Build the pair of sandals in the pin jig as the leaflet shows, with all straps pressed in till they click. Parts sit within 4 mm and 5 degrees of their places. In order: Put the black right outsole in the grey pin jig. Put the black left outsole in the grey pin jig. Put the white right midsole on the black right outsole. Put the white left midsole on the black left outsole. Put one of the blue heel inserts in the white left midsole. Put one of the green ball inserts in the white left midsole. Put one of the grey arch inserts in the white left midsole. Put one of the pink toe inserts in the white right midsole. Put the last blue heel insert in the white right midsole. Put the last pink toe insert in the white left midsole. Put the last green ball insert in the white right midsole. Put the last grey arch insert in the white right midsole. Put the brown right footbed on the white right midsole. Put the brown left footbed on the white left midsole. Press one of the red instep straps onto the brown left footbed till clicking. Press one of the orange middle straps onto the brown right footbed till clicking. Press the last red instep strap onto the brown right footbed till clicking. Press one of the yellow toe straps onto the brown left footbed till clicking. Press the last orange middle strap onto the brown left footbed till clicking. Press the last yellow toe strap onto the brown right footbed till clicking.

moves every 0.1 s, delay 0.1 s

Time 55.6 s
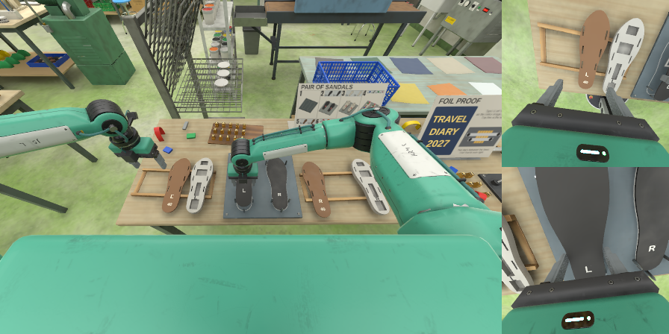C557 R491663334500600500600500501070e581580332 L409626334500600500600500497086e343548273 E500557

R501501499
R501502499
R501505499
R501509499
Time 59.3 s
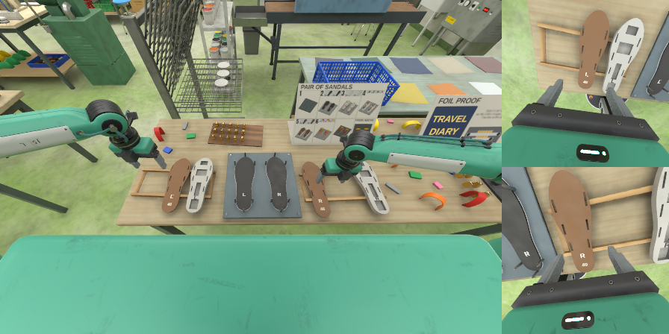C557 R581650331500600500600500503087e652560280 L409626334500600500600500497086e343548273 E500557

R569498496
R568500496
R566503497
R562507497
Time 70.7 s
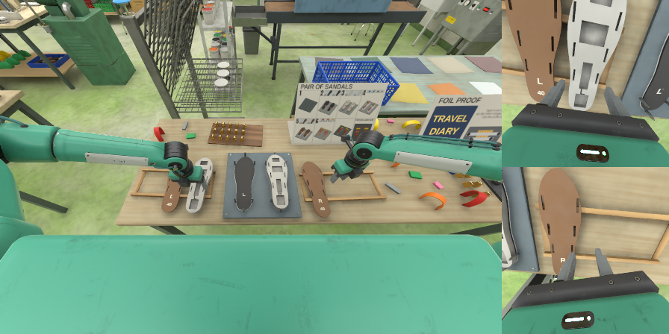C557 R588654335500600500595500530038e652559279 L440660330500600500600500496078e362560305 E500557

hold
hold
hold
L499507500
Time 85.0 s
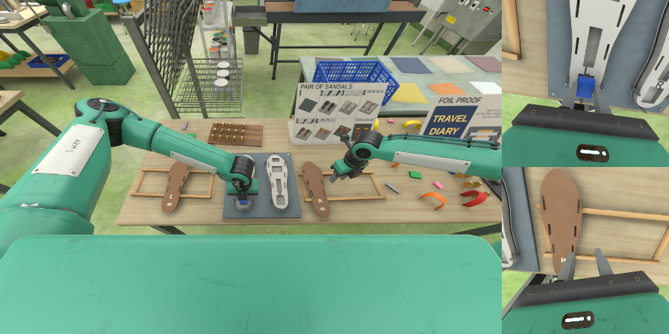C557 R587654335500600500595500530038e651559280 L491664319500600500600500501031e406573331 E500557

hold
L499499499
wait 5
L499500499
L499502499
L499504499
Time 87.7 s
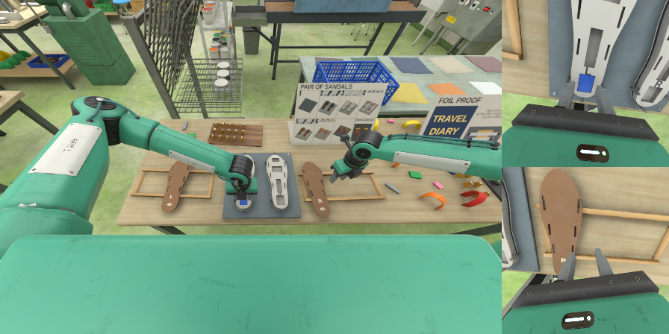C557 R587654335500600500595500530038e651560280 L490662320500600500600500501050e405571331 E500557

L453477532499498500500
L444483539500497500500
L441487542500497500500
L440490542500497501500
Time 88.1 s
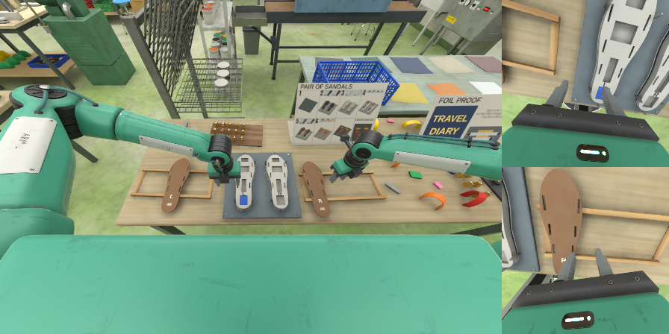C557 R587654335500600500595500530038e652559280 L473651332500600500600500504066e387561325 E500557

L441492542
L442495541500498500500e472491478
L442497541500497500500
L446502538501497500500
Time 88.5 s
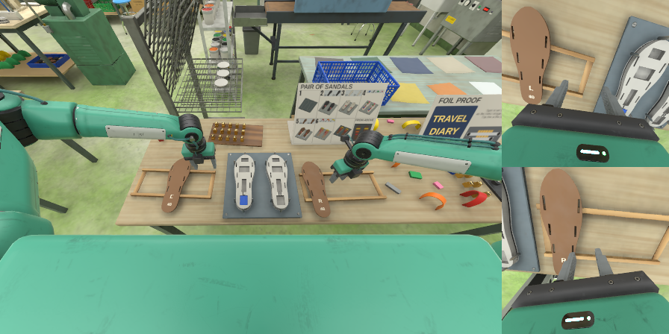C557 R588654335500600500595500530038e652559280 L448648350500600500600500507066e371556314 E500557

L454508532501498500500
L469513521
L483514511500499501500
L493511504
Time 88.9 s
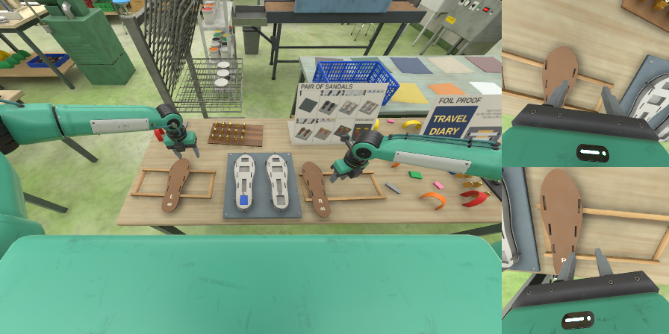C557 R588654335500600500595500530038e652559279 L429651364501600500599499510066e365557308 E500557

hold
hold
hold
hold
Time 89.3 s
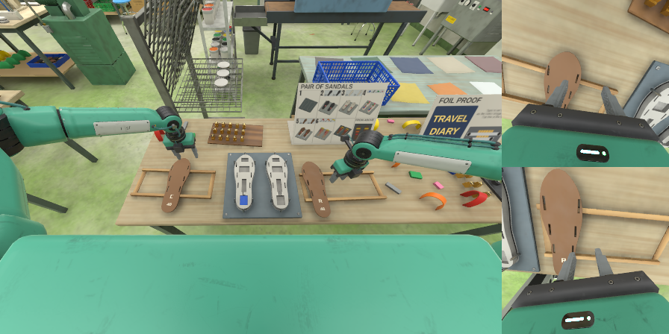C557 R588654335500600500595500530038e652559279 L427654365500600500599500511066e365558308 E500557

hold
L501499499
hold
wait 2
L500500498 B503500500
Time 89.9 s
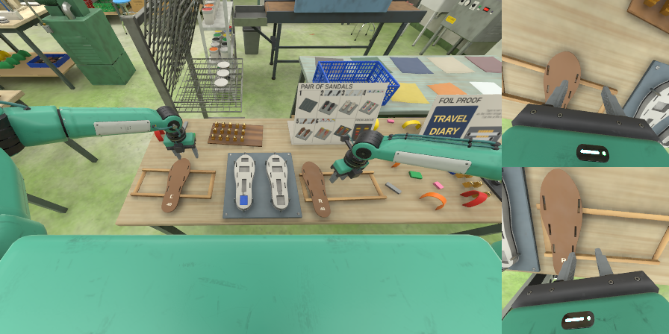C557 R588654335500600500595500530038e652559279 L428654365500600500599500511066e365558308 E500557

B512500500
L500500500 B524500500
B536500501
B545499501
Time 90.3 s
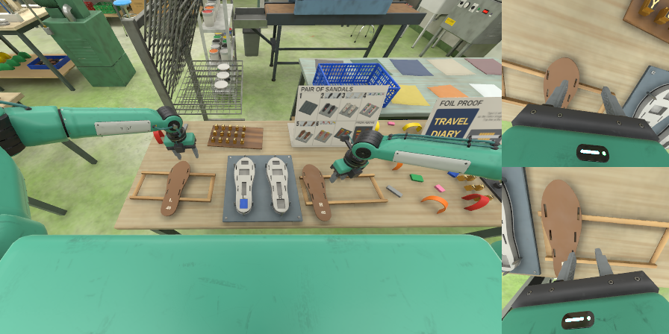C557 R588653337500600501595500530038e652560280 L428654366500600500599500511066e366559309 E500557

B550499501
B551500501
B548500502
B543500501
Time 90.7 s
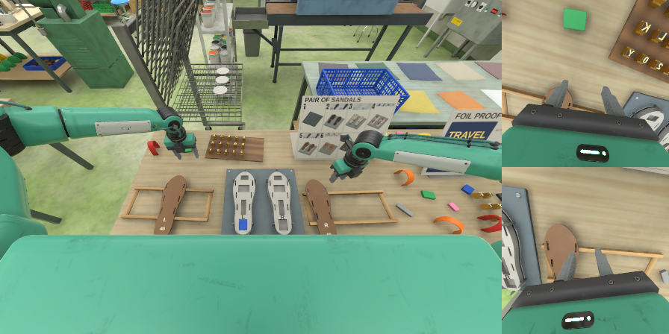C557 R587654335500600500595500530038e652559276 L428654365500600500599500511066e365558305 E500557

B534500501
B522500500
B509500500
hold
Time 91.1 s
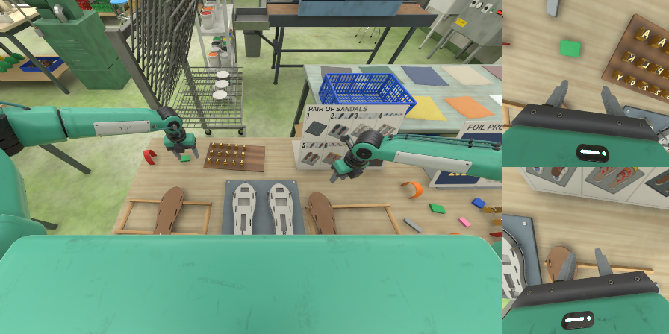C558 R588654334500600500595500530038e652559277 L428654364500600499599500511066e365558306 E500557

hold
hold
hold
hold
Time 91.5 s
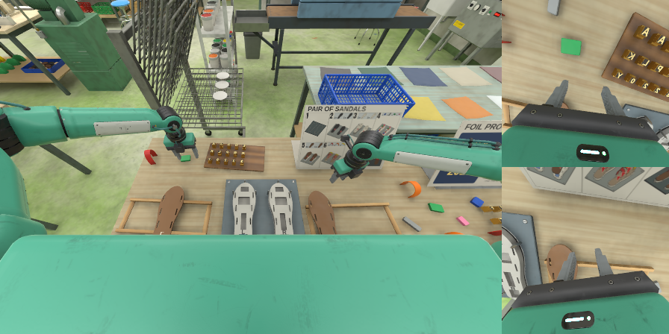C557 R588654336500600500595500530038e652559280 L428654365500600500599500511066e365558309 E500557

hold
hold
hold
hold
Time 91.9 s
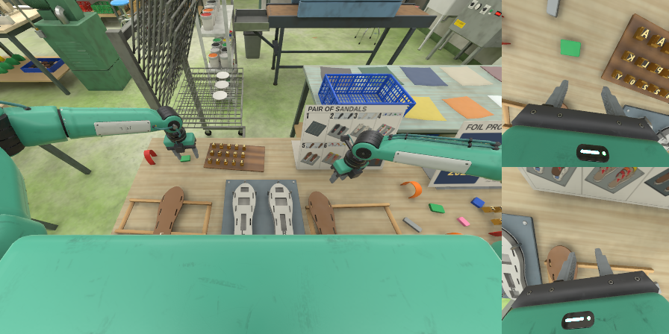C557 R588654335500600500595500530038e652559279 L428654365500600500599500511066e365558308 E500557

hold
L499491500
L498483501
L492484506
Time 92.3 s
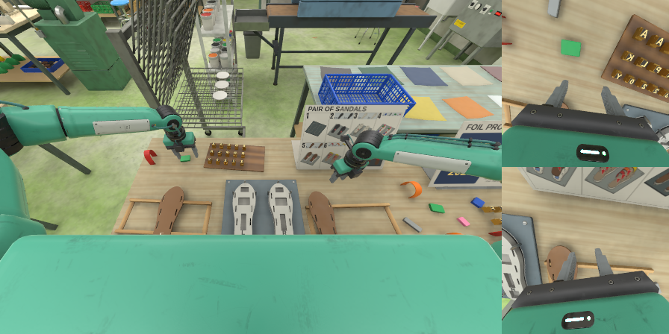C557 R588654335500600500595500530038e652559279 L427652365500600500599500511066e365558308 E500557

L484494514500499500500
L476511523500498500500
L472525528500498500500
L476533523
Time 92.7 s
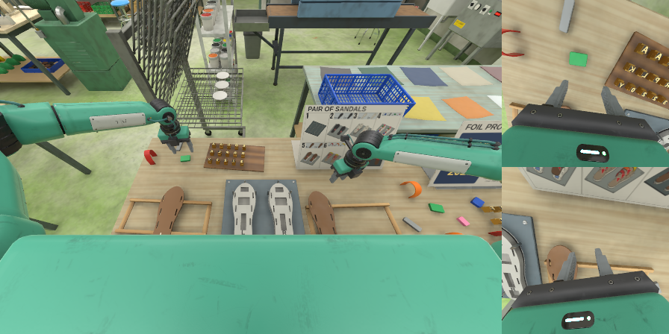C557 R588654335500600500595500530038e652559280 L420653373500600500599500512066e365558308 E500557

L484533514
L493526505
L498516500
L500507499
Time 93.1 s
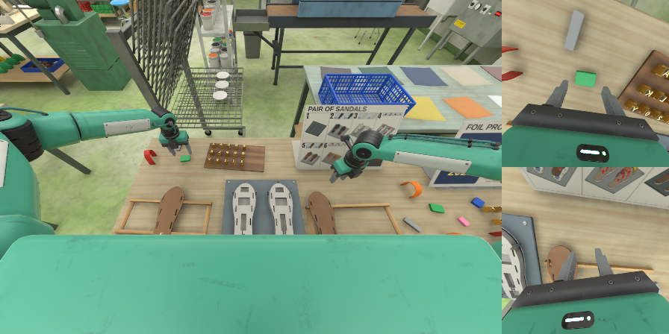C557 R588654335500600500595500530038e652559279 L414665378500600499599500513066e368565310 E500557

hold
L500500499
hold
L500500499
L500505499500499500500
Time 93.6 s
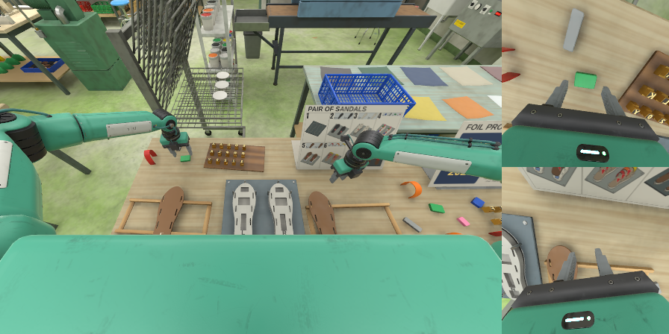C557 R588654335500600500595500530038e652559279 L414666378500600500599500513066e368566310 E500557

L499511499
L499515499500499500500e507507505
L499516500e508507506
L500513499
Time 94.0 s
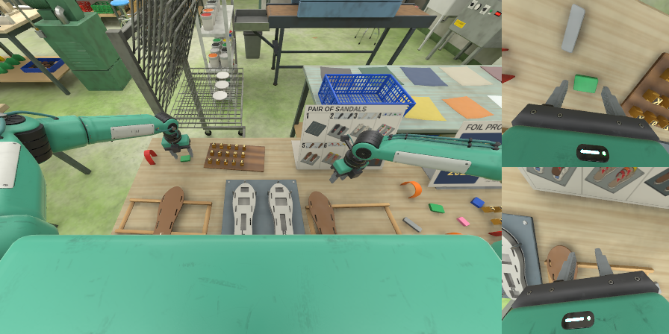C557 R588654335500600500595500530038e652560279 L414672378500600500599500514066e370568311 E500557

L500508499
hold
L500500499
L500499499500500500477
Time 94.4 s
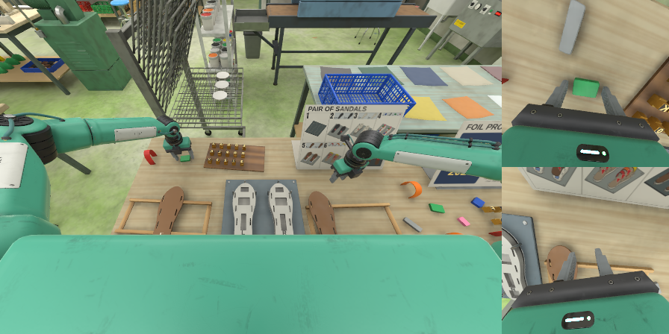C557 R588654335500600500595500530038e652559279 L414674378500600500599500514066e371569312 E500557

hold
hold
hold
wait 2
L500490498
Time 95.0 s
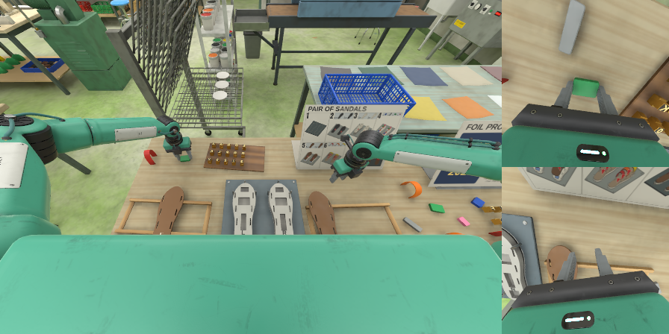C557 R588654335500600500595500530038e652559279 L414674378500600500599500514047e371570312 E500557

L503480496
L515472488501501500500
L529472476
L542475466500502500500
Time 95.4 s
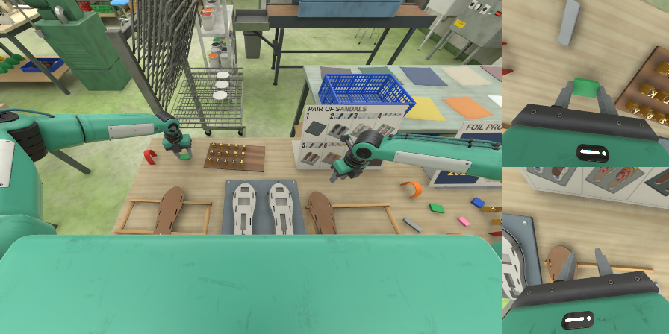C557 R588654335500600500595500530038e652559279 L419666375500600500599500514047e369566311 E500557

L550481460499503500500
L553486457499503500500e509493509
L554489457500503499500e513495512
L554490457500503499500e518499515
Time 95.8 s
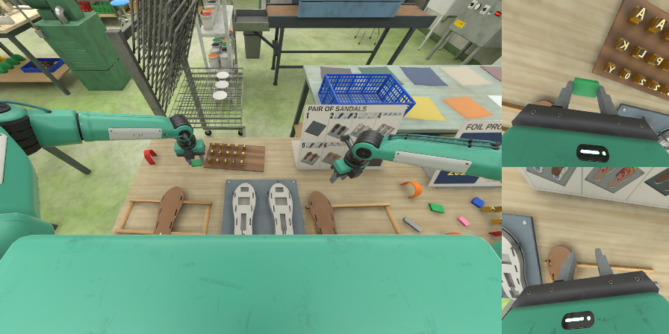C557 R588654335500600500595500530038e652559279 L439659359500600500600500510047e370561312 E500557

L554491456499503500500e522500518
L554491456499503500500
L553492457500503500500
L553493457500503499500
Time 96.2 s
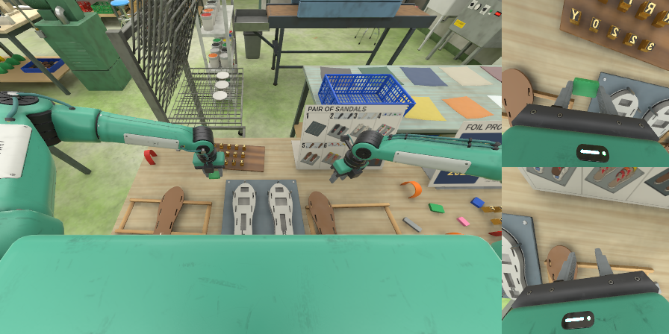C557 R588654335500600500595500530038e652559280 L462656341500600500600500506047e379561319 E500557

L553495456500503499500
L550500460500503500500
L545505464500502500500e547512519
L532514473e535515512
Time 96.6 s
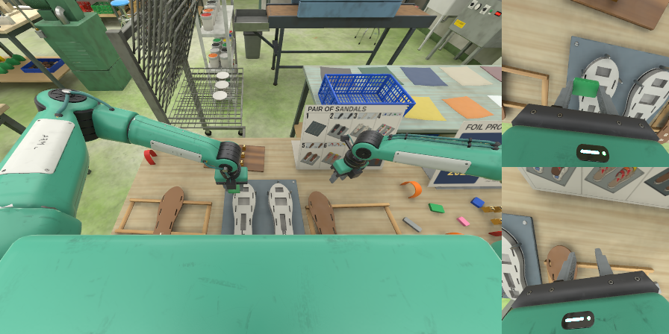C557 R588654335500600500595500530038e652559280 L484655324499600500600501501047e395565329 E500557

L519520484500501499500
L508520492
L501515497
L499509498
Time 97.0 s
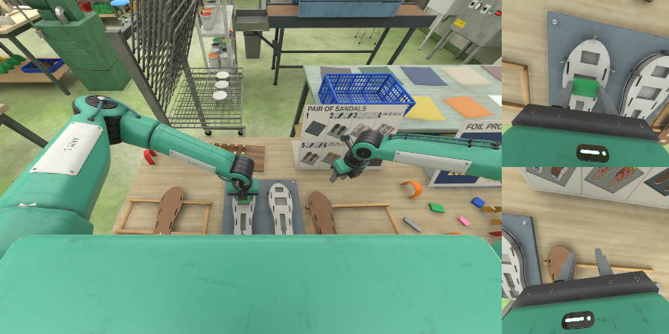C557 R587653335500600500595500530038e651559279 L492662318500600500600500500047e406572332 E500557

hold
L499499500
hold
hold
hold
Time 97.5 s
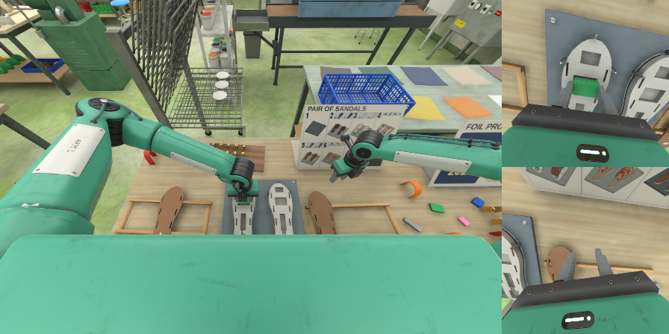C557 R587654335500600500595500530038e651559279 L491664318500600500600500500047e407573332 E500557

hold
L498499499
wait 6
L499500499
L498502499
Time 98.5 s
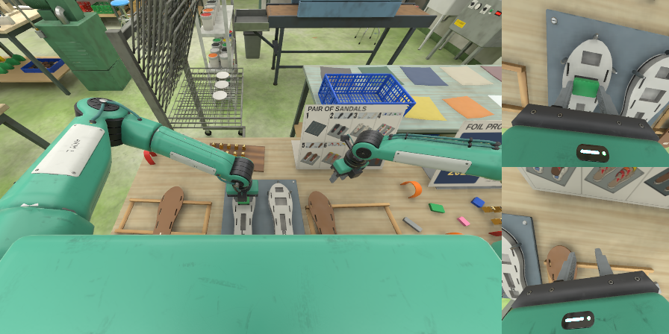C557 R587654335500600500595500530038e651559279 L491664318500600500600500500047e406573331 E500557

L498504499
L499505499
L499505499
L499504499
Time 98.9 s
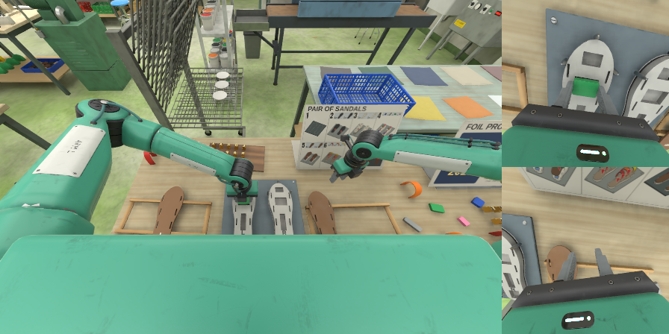C557 R587654335500600500595500530038e652559280 L491665318500600500600500500047e406574331 E500557

L499502499
L499502499
hold
hold
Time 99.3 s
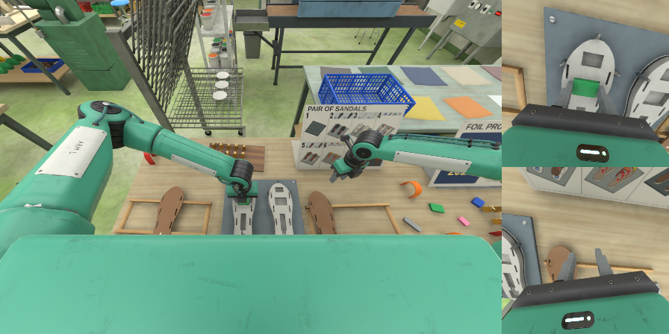C557 R587654335500600500595500530038e651559280 L491667318500600500600500500047e407575331 E500557

hold
L500499499500500500510
L499499499500500500509
L499499499
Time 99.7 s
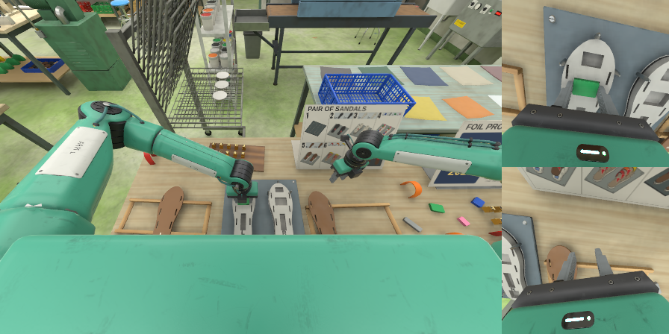C557 R587654335500600500595500530038e652559280 L491667318500600500600500500057e407575331 E500557

hold
L499494499
L499484499
L497476501500498500500
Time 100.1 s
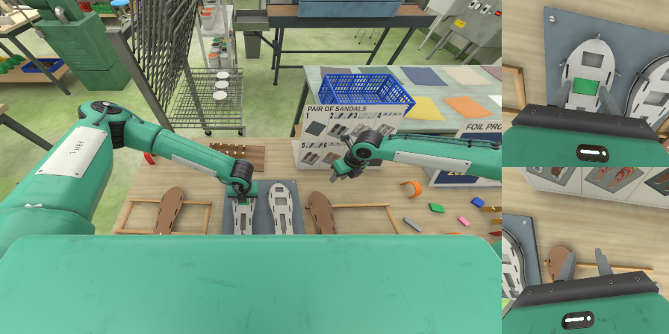C557 R587654335500600500595500530038e652559279 L491666318500600500600500500056e407575331 E500557

L493474505500494500500
L485476512500486500482
L476482520500478500500
L470488525500473500500
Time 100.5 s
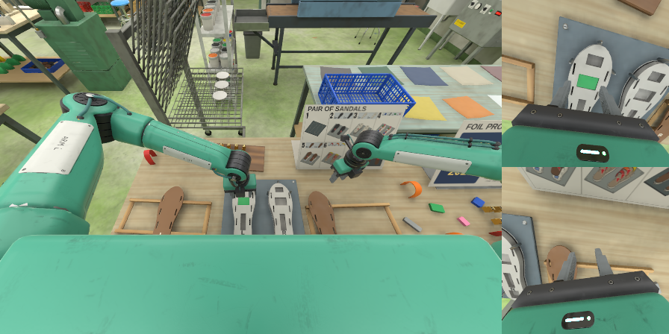C557 R587654335500600500595500530038e651559280 L488656321500600500599500510056e401569331 E500557

L468493528500470500500
L468497528500470500500
L468499528500469500500e473495486
L468499528500469500500e478496487
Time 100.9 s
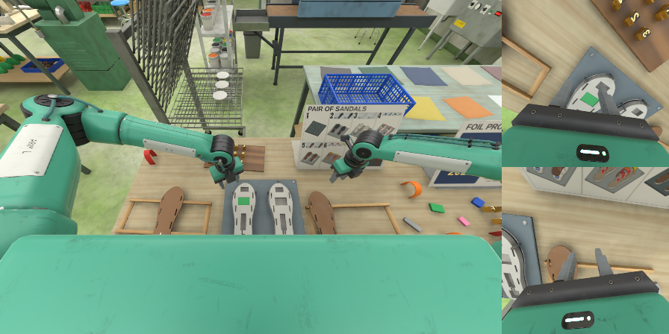C557 R588653335500600500595500530038e652559279 L475653332500600500587500550042e388567325 E500557

L468499528500470501500
L467500529501470501500
L467500528501470500500
L467500527500470500500
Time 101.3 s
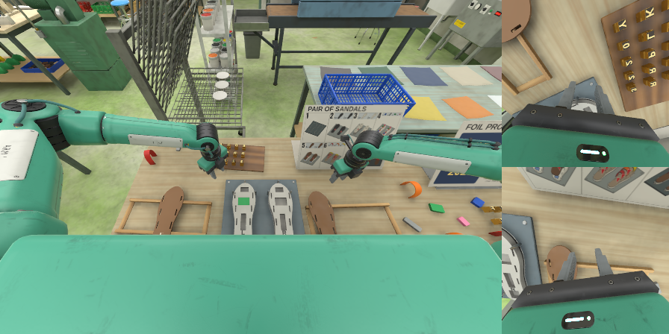C557 R588654335500600500595500530038e652559279 L462653344500600500556500583038e379566319 E500557

L467499528500469500500
L468499528500469500500
L469499528501470500500
L468500528501470501500e494499495
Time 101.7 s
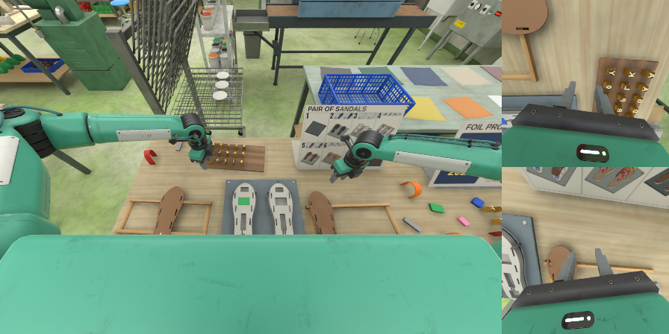C557 R588654335500600500595500530038e652559279 L449653357500600500514500599038e372566314 E500557

L468500528500470500500e495497496
L468499529500470500500e497501497
L468499528500469500500e498502498
L468499527500469501500
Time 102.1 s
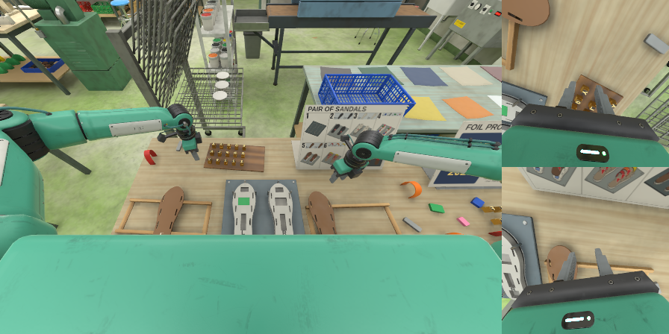C557 R588654335500600500595500530038e652559279 L435653369500600500470500595038e369566311 E500557

L468499528501470501500
L469499528501470500500
L468500528501470500500
L468501528500470500500
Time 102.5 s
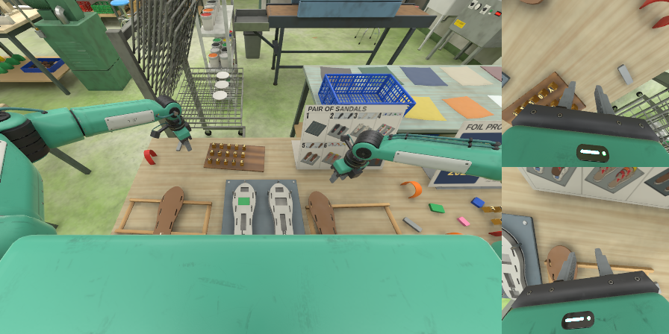C557 R588654335500600500595500530038e652559279 L422653381500600500431500573038e369566311 E500557

L468502528500470500500
L470505527500471501500
L472509525501473501500
L477515520501478501500
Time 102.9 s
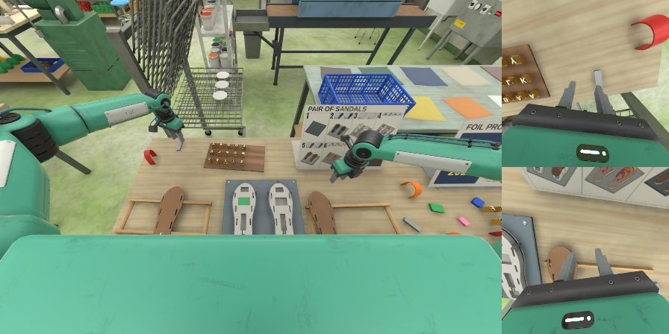C557 R588654335500600500595500530038e652559279 L409654393500600499407501536038e372569313 E500557

L484521513501485500500
L492522507500492500500
L497519501
L500511499
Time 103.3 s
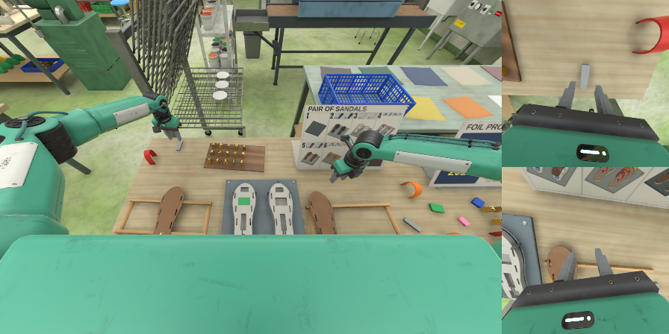C557 R588654335500600500595500530038e652559279 L401663400500600499401500513038e377574316 E500557

L499504498501500500500
hold
L500499499
hold
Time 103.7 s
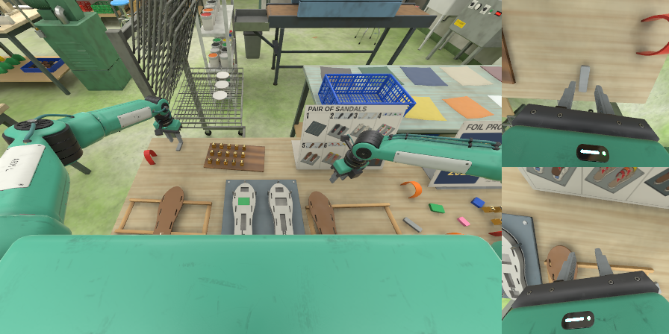C557 R588654335500600500595500530038e652559279 L401666400500600500401500512038e378576316 E500557

L500502499500499500500
L501508498500497500500
L501514497500496500500
L501517497500497500500
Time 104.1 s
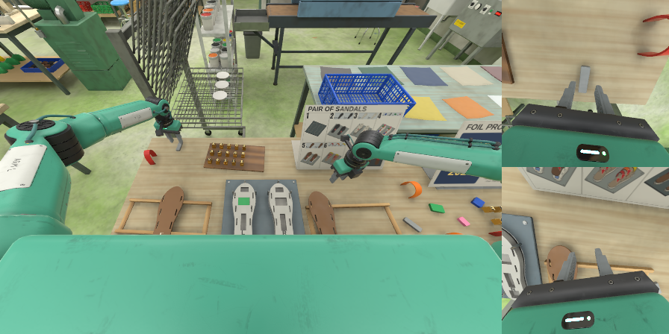C557 R588654335500600500595500530038e652559279 L401667400500600500401500511038e378577316 E500557

L500515497500498500500
L500511498
L500505499
L500502499
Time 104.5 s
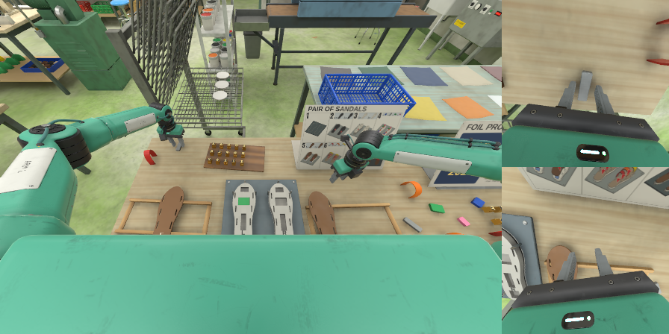C557 R588654335500600500595500530038e652559279 L401674399500600500400500507038e380580316 E500557

hold
hold
L500499499500500500477
hold
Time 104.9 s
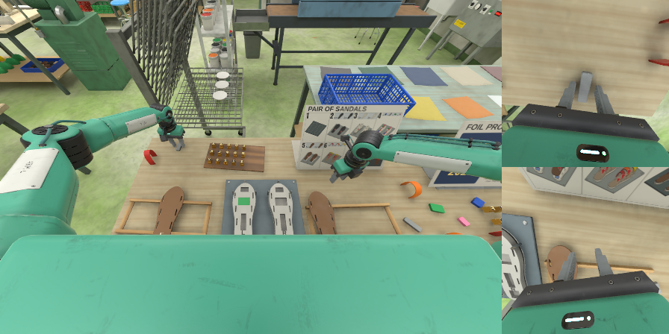C557 R588654335500600500595500530038e652559279 L401675399500600500400500507038e381581316 E500557

hold
hold
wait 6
L501499498
hold
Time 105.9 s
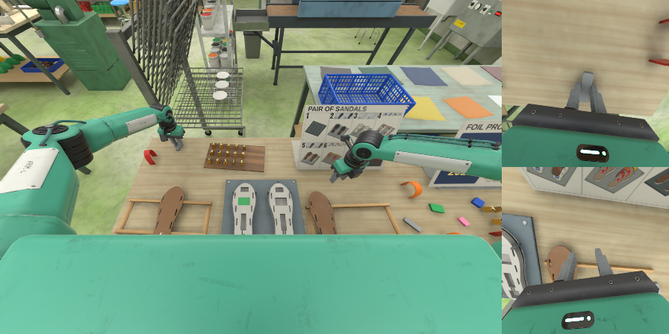C557 R588654335500600500595500530038e652559279 L402675399500600500400500507019e381581317 E500557

hold
hold
L500488499
L502476497500502500500
